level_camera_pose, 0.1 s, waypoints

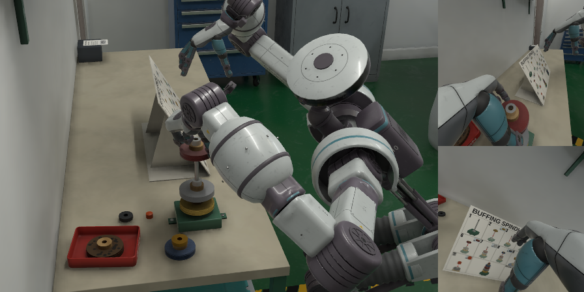R -39 674 1766, 0 100 0, -100 0 9, 119, tips 21 -14 152, 30 130 154, 6 130 154. L -60 729 1357, 25 91 34, 81 0 -58, 55, tips 21 -8 153, 21 -110 155, 9 -56 78. Camera 961, 0 47 88, 100 0 0
R490669691500600500400500509119t500500500i500500500m500500500 L485682589525591534581500442055t500500500i500500500m500500500

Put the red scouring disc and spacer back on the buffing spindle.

R490669692500600500400500509119 L485684589525591534581500442039t501481499i502519500
